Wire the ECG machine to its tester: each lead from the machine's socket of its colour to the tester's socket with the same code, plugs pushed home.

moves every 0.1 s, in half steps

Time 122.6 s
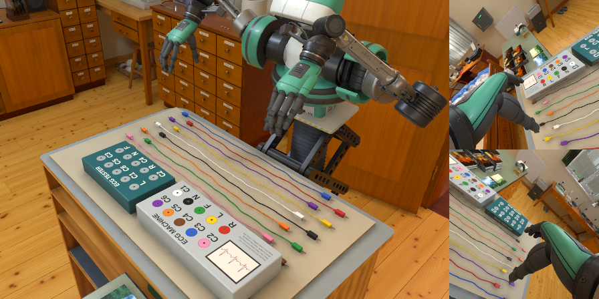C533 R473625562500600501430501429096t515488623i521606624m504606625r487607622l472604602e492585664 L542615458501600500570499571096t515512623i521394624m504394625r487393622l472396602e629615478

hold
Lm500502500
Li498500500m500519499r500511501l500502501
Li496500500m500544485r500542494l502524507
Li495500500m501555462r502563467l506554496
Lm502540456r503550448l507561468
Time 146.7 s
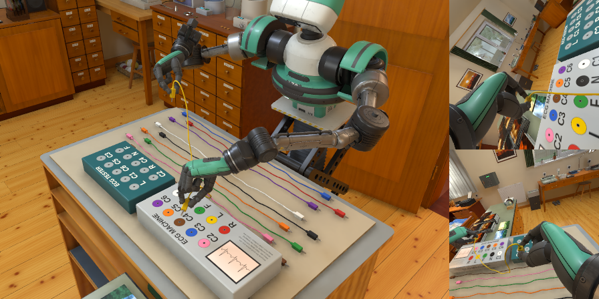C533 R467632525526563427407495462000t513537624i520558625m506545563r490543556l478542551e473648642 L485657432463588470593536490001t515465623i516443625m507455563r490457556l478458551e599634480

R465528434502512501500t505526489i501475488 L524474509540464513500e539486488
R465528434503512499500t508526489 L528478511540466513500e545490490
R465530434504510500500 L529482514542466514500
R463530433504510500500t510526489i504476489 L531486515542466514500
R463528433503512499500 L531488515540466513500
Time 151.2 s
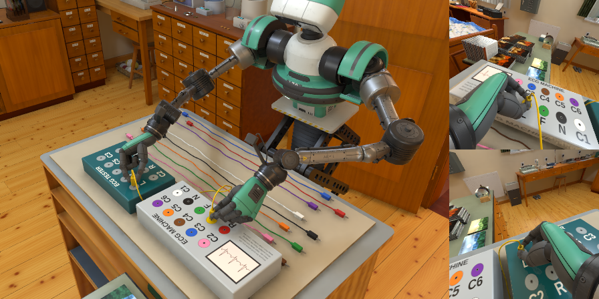C533 R444677479508571431401498487000t516537624i516558624m506545563r490543556l478542551e482658598 L502675440429568516522501597000t515464623i516443625m507455563r490457556l478458551e624644479

R497526496 L494524499i507534481
R500532496 L493530501
R503538495 L495534502
R500536496t501533483i507467482 L496530498
R496534498t502533482 L497528496
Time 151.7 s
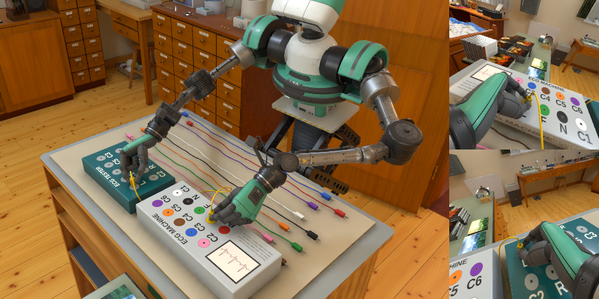C533 R444678479507571430401497487000t519538623i516559625m506545563r490543556l478542551e483659598 L501676441428567515522502597000t516464623i517443625m507455563r490457556l478458551e623645479

R494532495 L494528495
R493532492 L490528493
R494530490 L491528496
R496530489 L489528499
R499530493 L492528498
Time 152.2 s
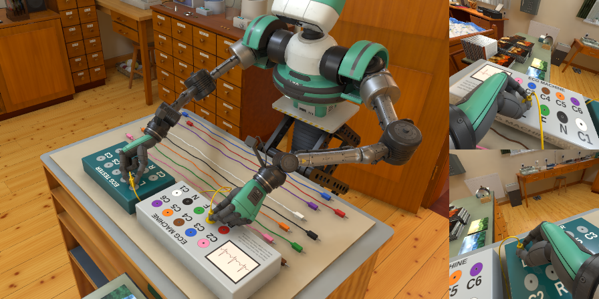C533 R444679478507571430401497487000t521539623i516559625m506545563r490543556l478542551e483659597 L501676440428568515522502597000t516464623i517443625m507455563r490457556l478458551e622646479

L494528499
R498530495 L496528498
hold
hold
R498514499 L498514499e501492498
R499500502 L500500500
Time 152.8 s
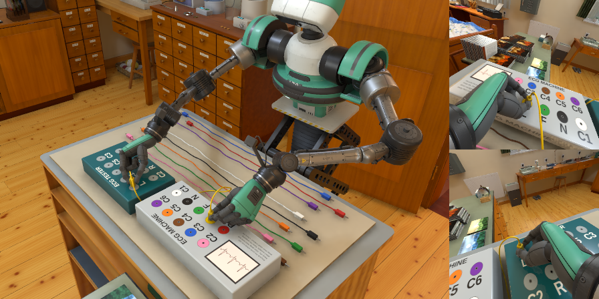C533 R444678479508571430401498487000t521538623i516559625m506545563r490543556l478542551e483659598 L501676440428568516522501597000t516464623i517443625m507455563r490457556l478458551e623645479

R499494502 L503496499
R501492503 L504492500
R501492503
Rt501530485i506470485
Rt502533482i507467482
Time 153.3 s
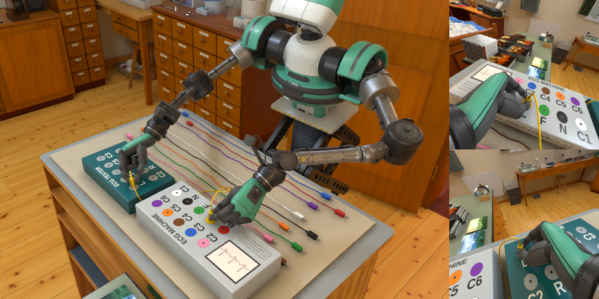C533 R444678479508572431401499487000t519538623i516559625m506545563r490543556l478542551e483658598 L501676440429569516522500597000t515464623i516443625m507455563r490457556l478458551e623644479

Lt505467484i507535480
hold
R504502502 L502498501
R504508500 L502502501
R502508501 Lt506466483i507534480
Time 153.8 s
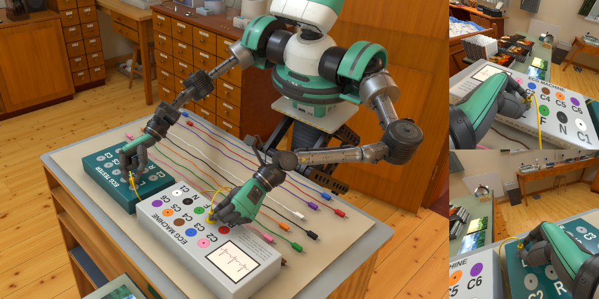C533 R444678479508572431401499487000t519539623i516560625m506545563r490543556l478542551e483658598 L501676440429569516522500597000t514464623i516443625m507455563r490457556l478458551e623644479

Rt502527488i506472487
hold
R502508501t502530485i506469485
Rt502533482i507467482
L500502500
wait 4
L500504500
Lt507466483
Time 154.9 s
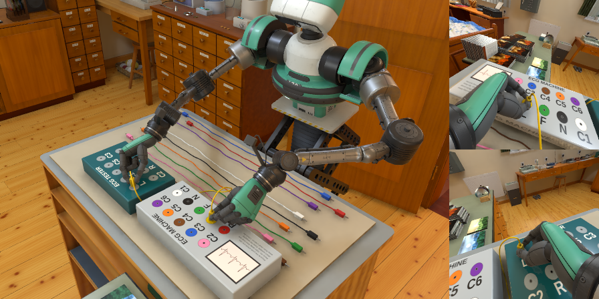C533 R444678479508572431401498487000t520539623i516560625m506545563r490543556l478542551e483659598 L501676440429568516522500597000t515464623i516443625m507455563r490457556l478458551e623644479

hold
hold
R500504500t501517493i503482493 Lt503482493i503519492
R500500500t501500500i500499500 Lt499500500i500501500
R500498500t500499500i500501500 L500502500t499501500i500499500
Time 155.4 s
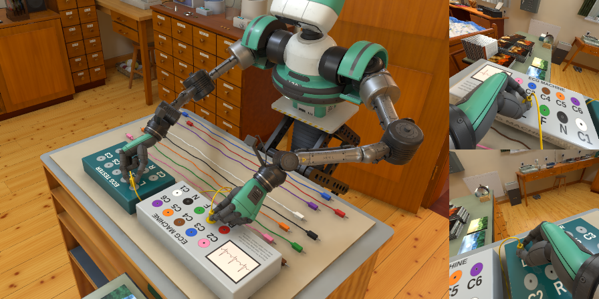C533 R444678479508572431401499487000t520538624i516560625m506545563r490543556l478542551e483658598 L501676440429568516522500597002t516465624i516443626m507455563r490457556l478458551e623644479

R500492500t500499500i500502500 L500496500t499501500i500499500
R500474500t500499499 L499476502t500501500i500498500
R500458500t500498500i500502500e491478496 L498460504t500502500i500498500
R500466500t500498500i500502500 L498466504t500504500i499495499m500502503r500500503l501502502
Rt499496500m500500502r500499502l500499501 Lt500503500m500501503r500501504l500501503
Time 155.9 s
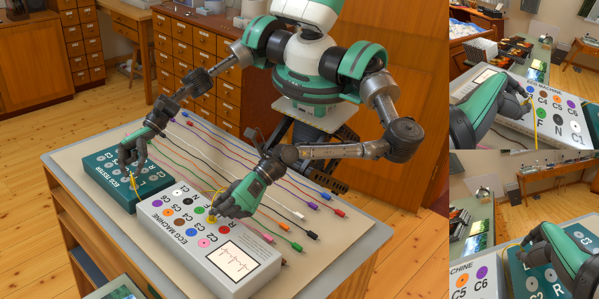C533 R444672479508572431401499487004t520535624i516564625m506545563r490543556l478542551e482655597 L501670441429569516522500598007t515469624i516439625m507455564r490457556l478458551e623642479

Rt497496500i499500500m500499505r500497503l500499503 Li499497500m499501507r500502507l501502505
Ri500499500m500499504r500498507 Ll500501503
Rt497498501i500499500m500499507l501499505 Lr499500503
Rm500500505r500500503 Lt500500501i500501500m500500502r500500502l500500502
Rm500501504r500500502l500500503 L502496501m500500502r500500502
